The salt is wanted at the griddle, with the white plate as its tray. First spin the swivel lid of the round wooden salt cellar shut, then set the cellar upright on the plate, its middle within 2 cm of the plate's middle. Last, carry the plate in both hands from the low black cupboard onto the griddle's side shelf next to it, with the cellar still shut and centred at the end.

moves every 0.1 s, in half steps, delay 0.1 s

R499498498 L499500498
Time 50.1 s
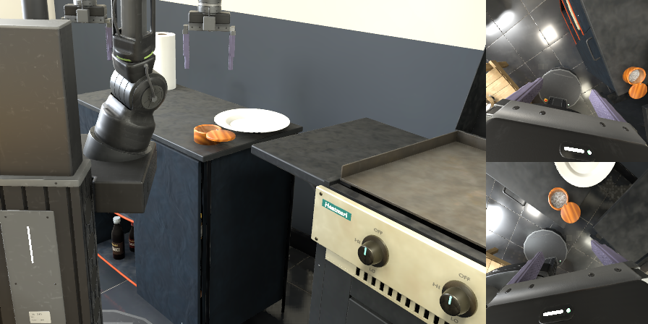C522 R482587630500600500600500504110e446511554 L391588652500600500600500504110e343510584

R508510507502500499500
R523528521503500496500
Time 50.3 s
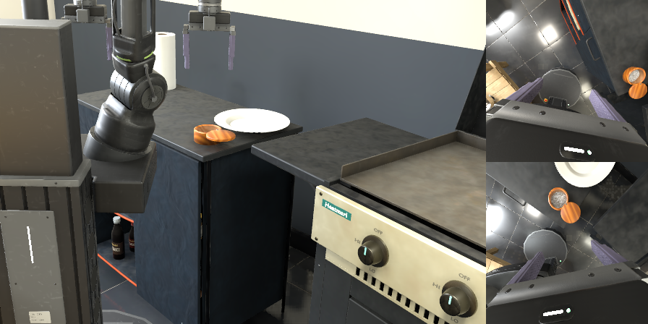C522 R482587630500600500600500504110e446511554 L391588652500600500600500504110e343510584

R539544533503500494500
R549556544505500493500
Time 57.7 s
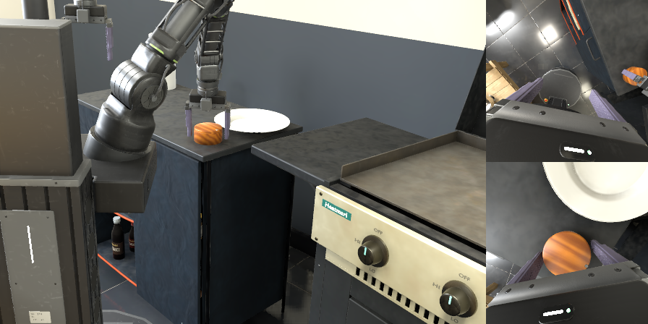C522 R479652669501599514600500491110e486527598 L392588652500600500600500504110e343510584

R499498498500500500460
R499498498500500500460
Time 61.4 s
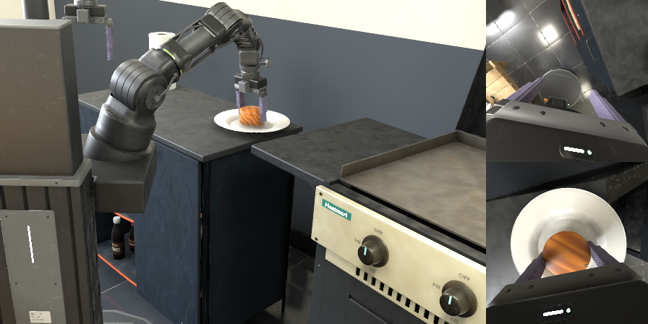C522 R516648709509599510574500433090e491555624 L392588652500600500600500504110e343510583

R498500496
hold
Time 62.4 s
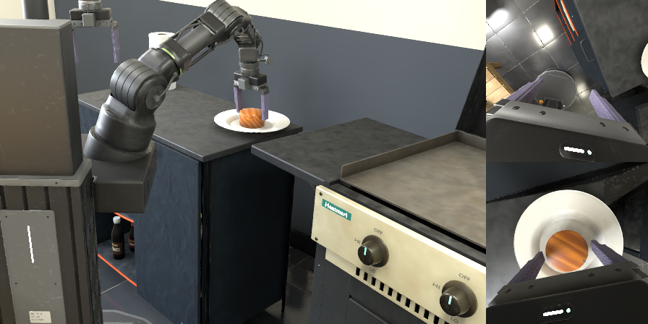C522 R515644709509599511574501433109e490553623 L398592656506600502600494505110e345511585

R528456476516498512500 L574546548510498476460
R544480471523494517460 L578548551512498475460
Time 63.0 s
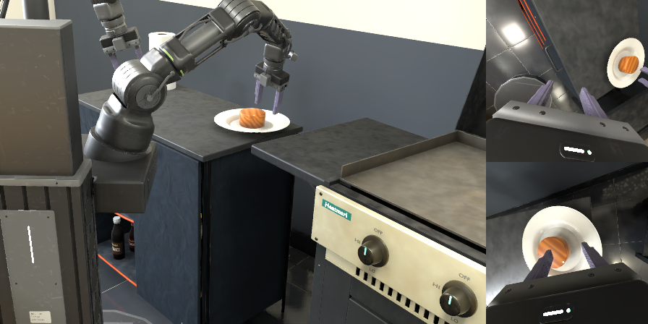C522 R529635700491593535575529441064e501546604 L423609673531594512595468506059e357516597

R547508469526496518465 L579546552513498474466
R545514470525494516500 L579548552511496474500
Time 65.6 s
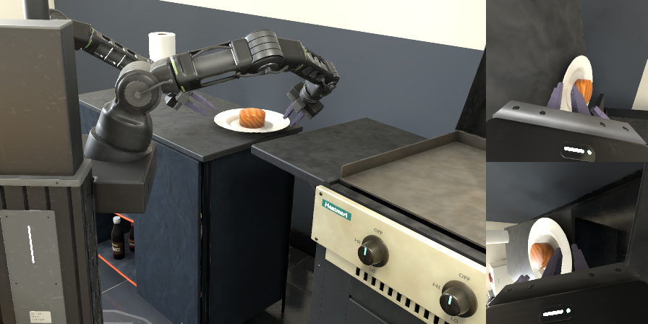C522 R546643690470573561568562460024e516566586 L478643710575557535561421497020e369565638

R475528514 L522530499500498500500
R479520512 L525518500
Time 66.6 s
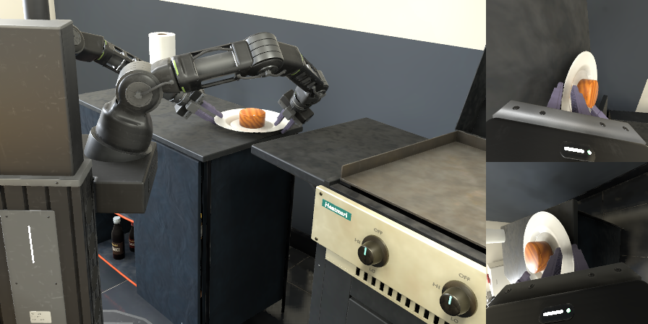C522 R540651694470573561568562460025e516567588 L486650710574557535562421498020e378574636

R497496499
hold
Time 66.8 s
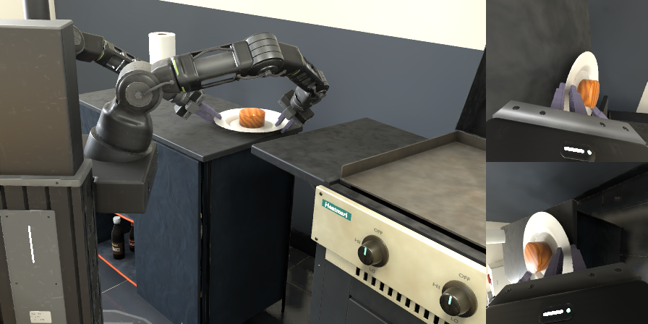C522 R540651694469573561567562459019e516568588 L486651710574557535562421499012e378574636

hold
R494496501 L501496497503502501500
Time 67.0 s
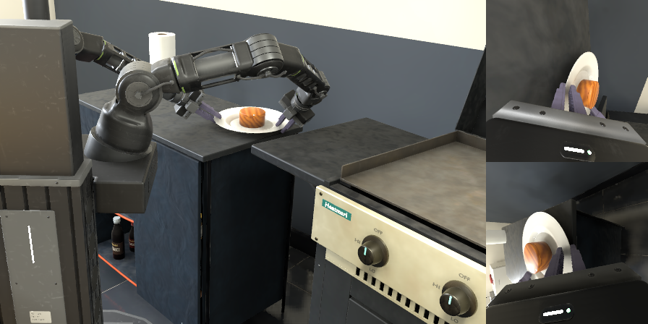C522 R540651694469573561566563459018e516568588 L486650710574557535561421500011e377574636

R494490501 L501492497
R494484501 L500484496
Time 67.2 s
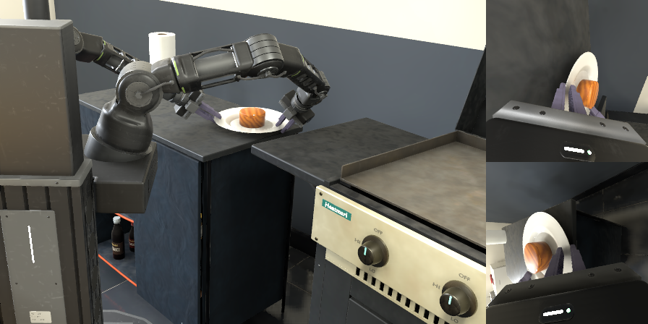C522 R540651694469573561566563459017e516568588 L486650710575556535560420500010e377574636

R494474501 L502472495
R494466501 L502464495
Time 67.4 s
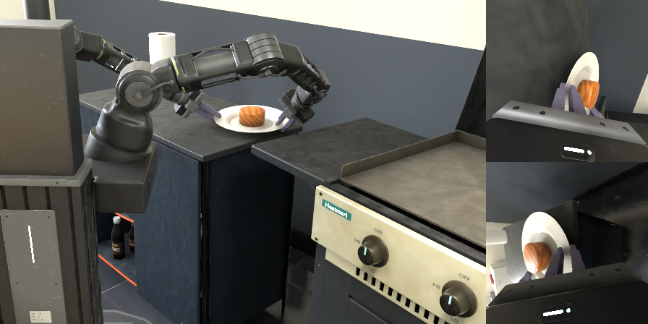C522 R540650694469573561566563459017e516567588 L486649710575556535560420500010e376573636

R494466501 L502464495
R494470501 L502470495
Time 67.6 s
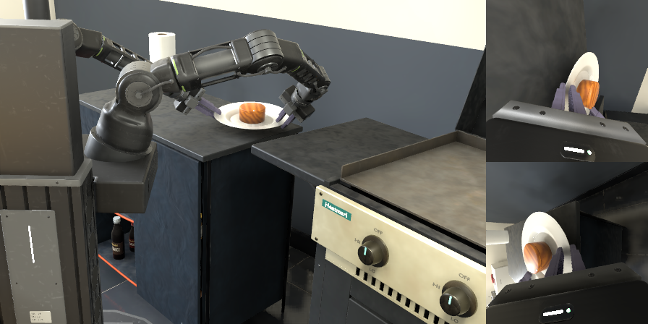C522 R540646694469572562566563459017e516566587 L486646710575556535560420500010e376571636

R496480500 L502480495
hold
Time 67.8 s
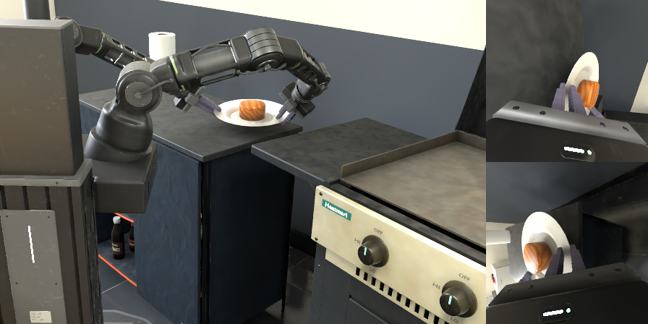C522 R540644694469572562566563459017e515564587 L486643710575556535560420500010e376569636

hold
hold
R500482491 L508480486502504504500
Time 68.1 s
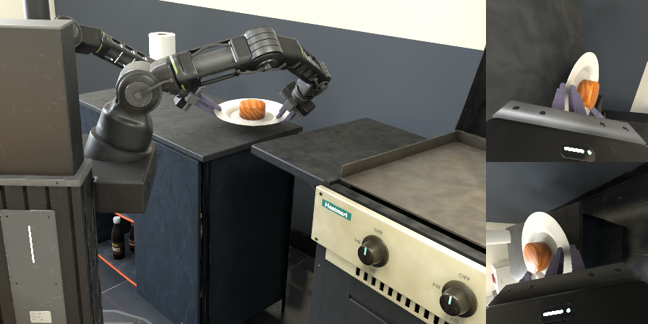C522 R540644694469572562566563459017e515564587 L486643710575556535560420500010e376569635

R506468478500500496500 L514468476502506504500
R510456465497502495500 L521456468500508504500
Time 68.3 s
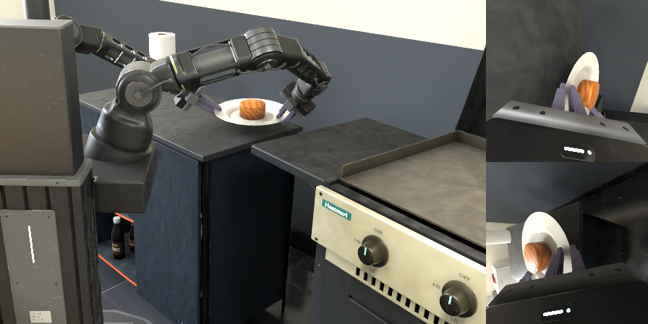C522 R541643693469572561566563459017e515563586 L486642710575557535560420500010e377568635

R515452457495502496500 L526452460499508503500
R524450444495504496500e492466468 L536448448499510503500
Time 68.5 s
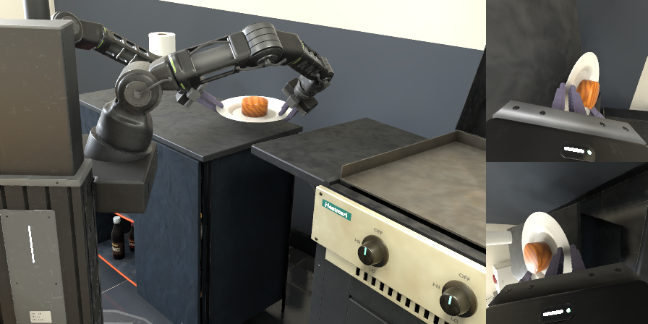C522 R542639690470573561565563457017e514559584 L488639707575557533561421500010e378565633

R529452429496506497500 L544450439499512503500
R536460416498506496500 L550458429500512504500
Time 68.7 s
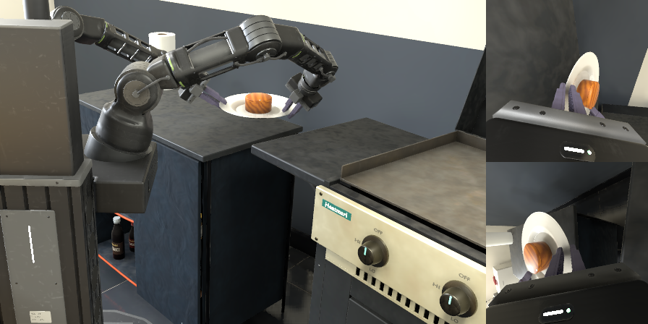C522 R545634684471574561564562454017e514556580 L492634702576558530561421500010e380561631

R539472413497506495500 L552472424500512504500
R539484410497508495500 L555484422501514502500
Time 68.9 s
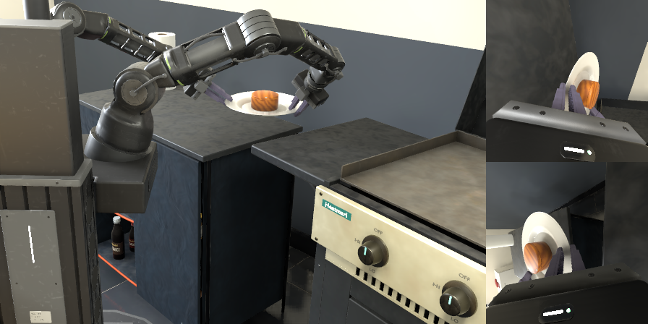C522 R550630674473574561562562452017e512552575 L497630695576559527561421498010e383558628

R538492408500508496500 L557490421503514501500
R540494407500508496500 L556492419504514503500
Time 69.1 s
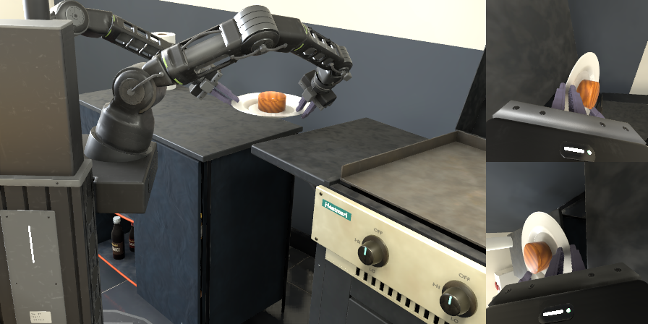C522 R555629664475575561560562448017e511549570 L503629687577559523561421497010e386556625

R539496405500508496500 L558490418504514503500
R540496407500508496500e492496456 L558492418503514501500
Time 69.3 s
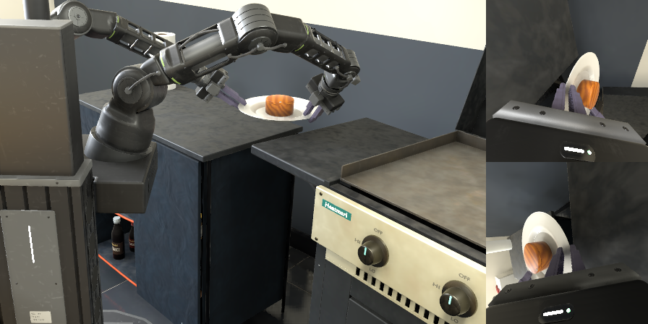C522 R559629657477575562558562447017e510548565 L507629681578559521561421495010e389556623

R540496407499508494500e494500460 L558492418503514501500
R540496407499508494500e492502465 L558492418503514501500
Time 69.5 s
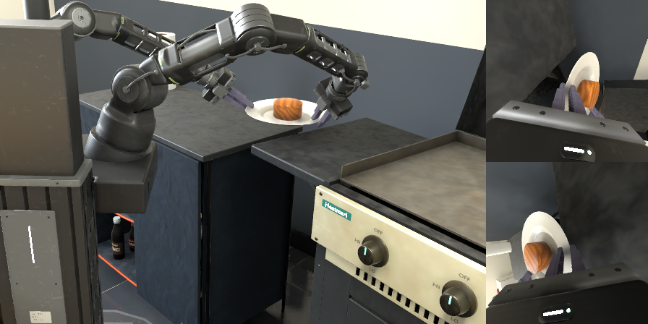C522 R565629644480575563555562444017e509548560 L515628671579559516561421491010e392557620

R540496407500510496500 L558492418503514501500
R540496407498510496500e495498482 L559492417503514501500
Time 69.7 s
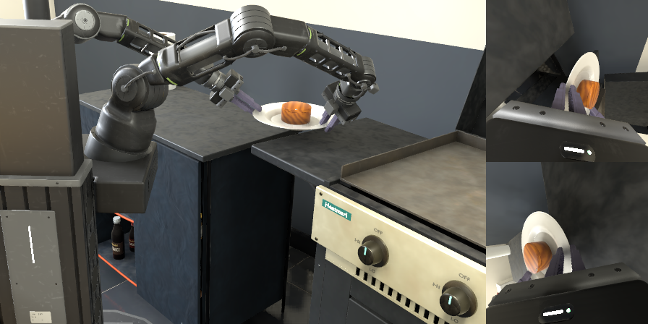C522 R570629633483575564553562442017e509549556 L521628663580559513560421489010e396558617

R539496410499508494500e497496495 L558492418504514500500
R536500416499508494500e501506490 L553498423504512500500
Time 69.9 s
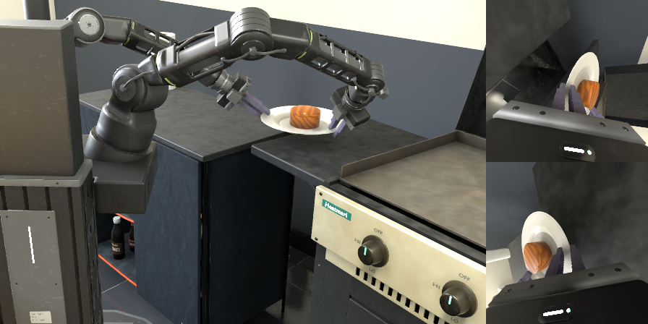C522 R574629625485575565550562440017e508549553 L526628656580559510560421487010e400560613

R531506424500506496500 L548506430503512501500
R524516441500506496500 L539514442503510501500
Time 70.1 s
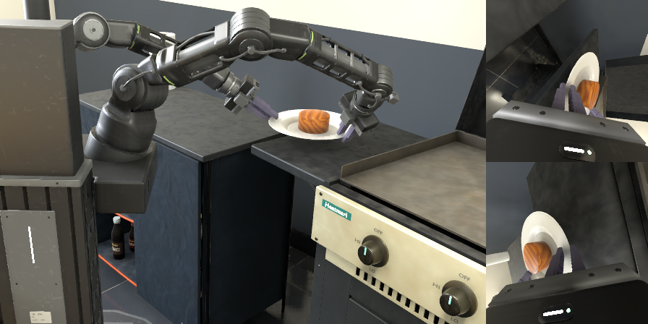C522 R579629613489575565547562437017e508550552 L533629646581559506559421483010e404562610

R519526455 L529524454503508501500
R511526471497502495500 L520524466
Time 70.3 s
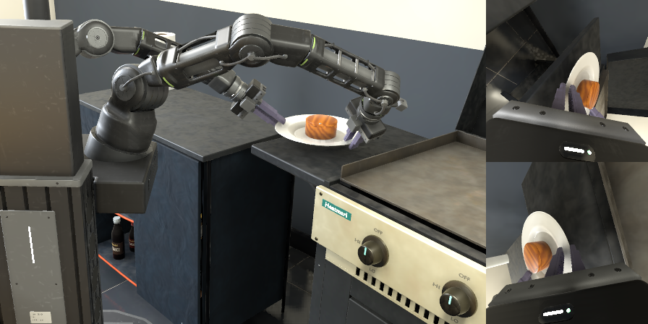C522 R583631605490575566545562436016e509553550 L538631641581559503558421481010e407566607

R506524483 L514522476
R501518493 L507514484
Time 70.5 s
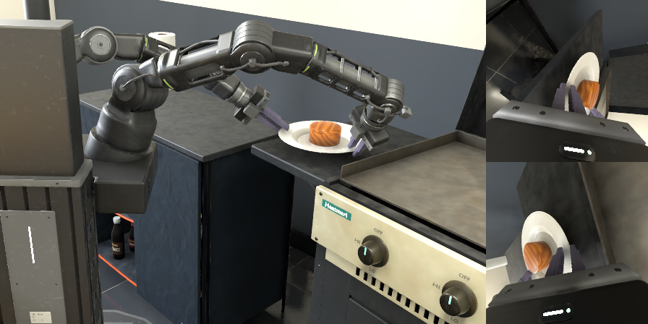C522 R585635602491575565544562435016e510556549 L540635637581559502558421481010e409570606

R496514500500498496500 L501510490504502503500
R496504505
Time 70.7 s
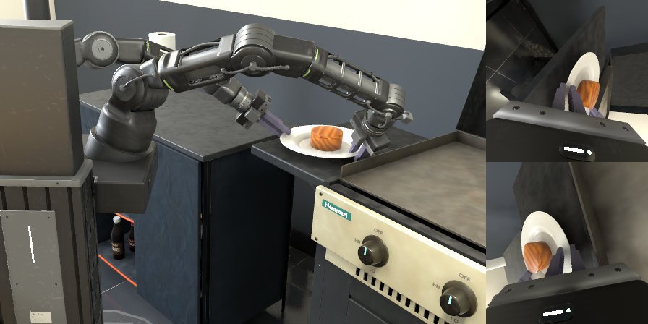C522 R585637600492575565544561435016e511557548 L541637636581559502558421481010e410572605

hold
L499496494504502500500
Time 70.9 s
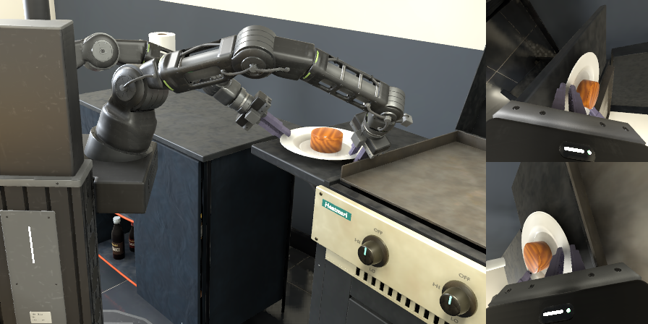C522 R585638600492575566544562435016e511558548 L541638636581559502558421481010e410573605

hold
hold
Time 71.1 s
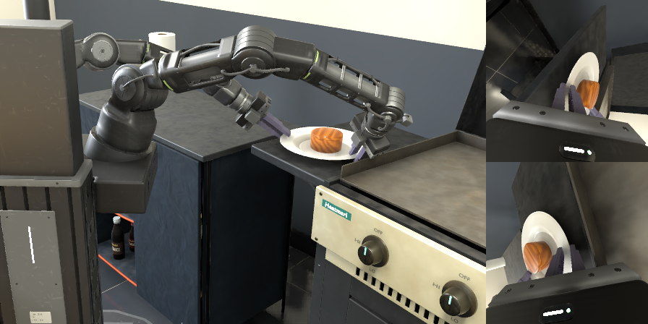C522 R585638600492575565544562435016e511558548 L541638636581559502558421480010e410573605

R496498505500498496510 L501496493504502503510
R496498505500498496508 L501496493504502503509
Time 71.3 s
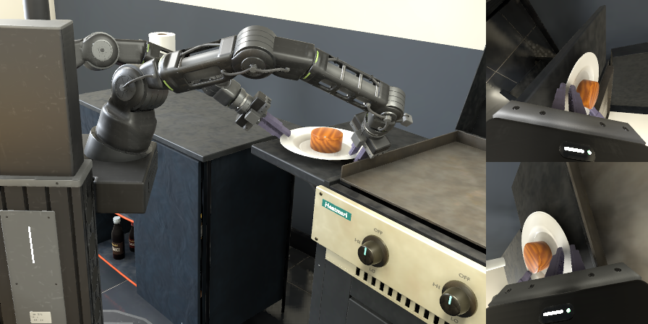C522 R585638600492575565544562435016e511558548 L541638636581559502558421480010e410573605

hold
hold
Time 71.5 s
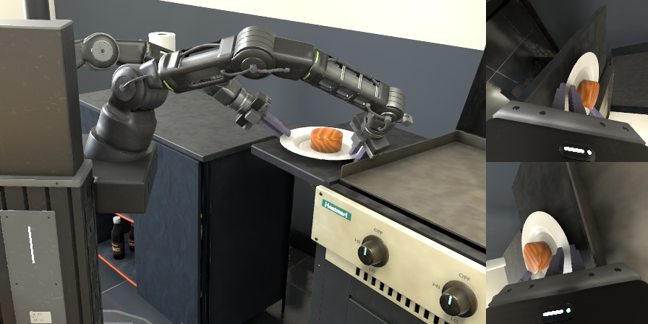C522 R585638600492575566544562435016e511558548 L541638636581559502558421481010e410573605

L498496496
hold
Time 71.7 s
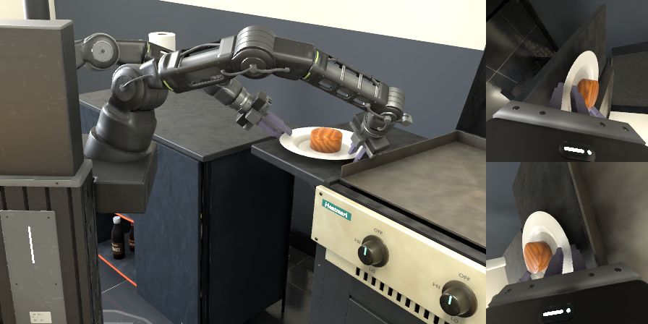C522 R585638601492575566544562435024e511558548 L541638635580559502558421480019e411573604

R499496498 L494496501
R504488491 L486492503
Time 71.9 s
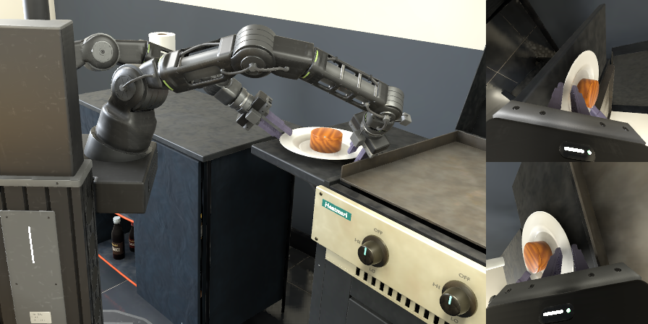C522 R585638601492575565545561435024e511557548 L541638636580560502559422479019e411573604

R510476481499500498500 L475484509
R514462476494500494500 L468470513503500505500
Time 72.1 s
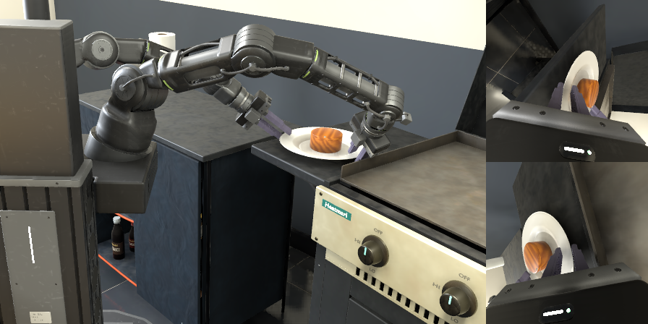C522 R586637600493575565546561435024e511557548 L540637636580560502559422479019e410571605

R516448475489500492500 L462458514506500511500
R519434471484500488500 L461444512508500518500
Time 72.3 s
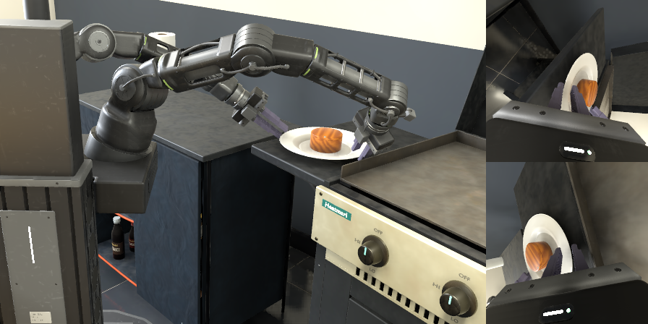C522 R588634597494577564547559434024e510556548 L537634637579561503560423478019e408566606

R519426471481500486535 L460436515509500525540
R519426471481500486500 L462432514509500525540
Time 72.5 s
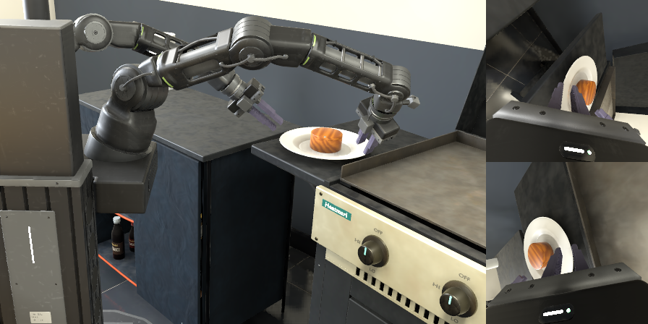C522 R590627595497580559549553431024e509552550 L533629639575566504564428476019e407559604

R516432475481500486500 L464440513510500522540
R512446480484500488500 L471452509508500518540
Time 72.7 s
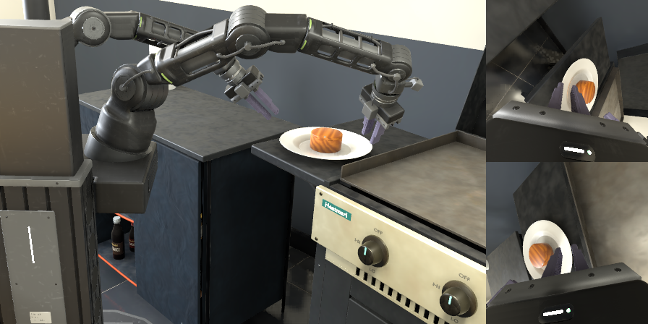C522 R592618591502585553552544427024e507547552 L529621641569572507571435473019e407555600

R509460484489500492500 L477462508505500513500
R504478491 L486480503
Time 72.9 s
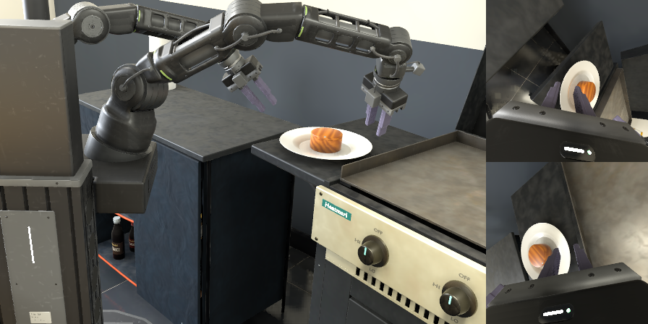C522 R594612589506588547554537424038e505543554 L526616642564576509575441471037e407553598

R499492498499500498500 L494494501501500502500
L497500499
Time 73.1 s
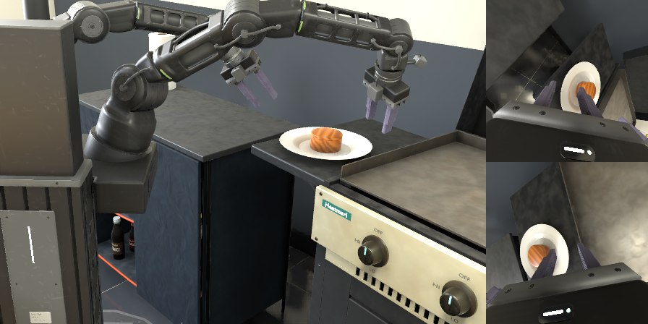C522 R595610588507589545554535423056e505543555 L524613643562578510577443471055e407553597

hold
hold
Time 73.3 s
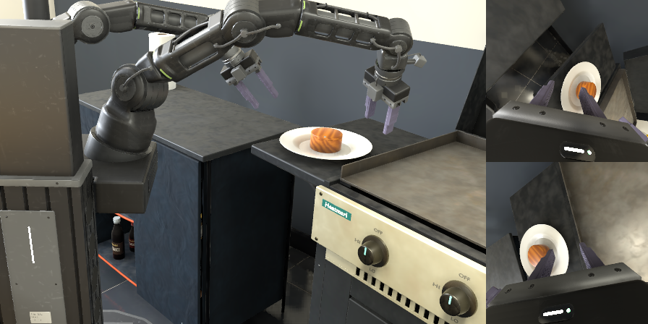C522 R595610588508589545554534423059e505542555 L524613643561578510577443471059e407553597

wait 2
R496500502 L496500502
hold
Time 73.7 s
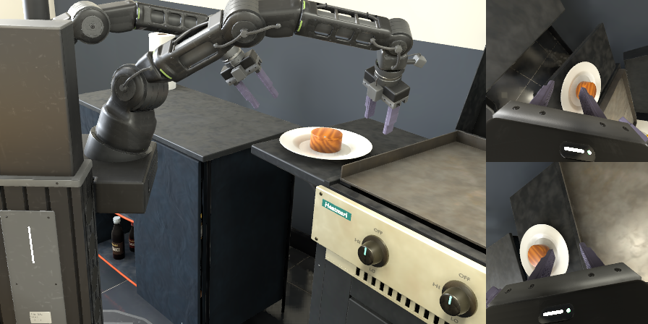C522 R595610588508589545554534423059e504542555 L524613643561578510577443471059e407553597

hold
hold
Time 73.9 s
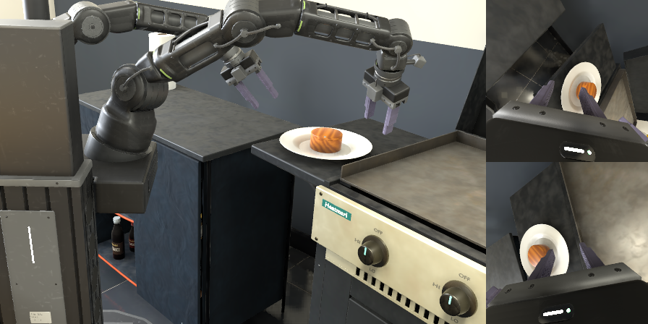C522 R595610588508589545554534423059e504542555 L524613643561578510577443471059e407553597

hold
hold
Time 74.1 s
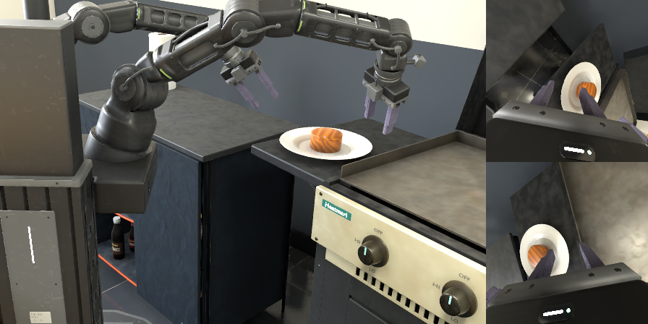C522 R595610588508589545554534423059e504542555 L524613643561578510577443471059e407553597

hold
hold
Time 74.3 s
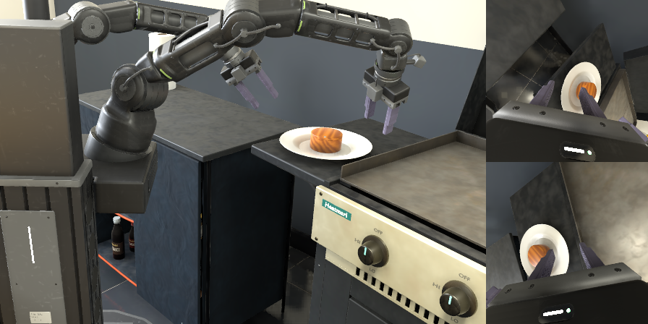C522 R595610588508589545554534423059e504542555 L524613643561578510577443471059e407553597

hold
hold
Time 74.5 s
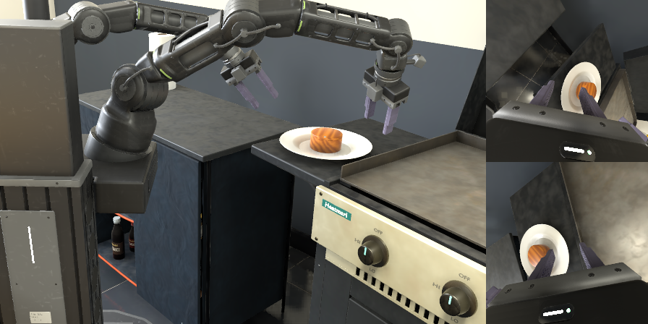C522 R595610588508589545554534423059e504542555 L524613643561578510577443471059e407553597

done
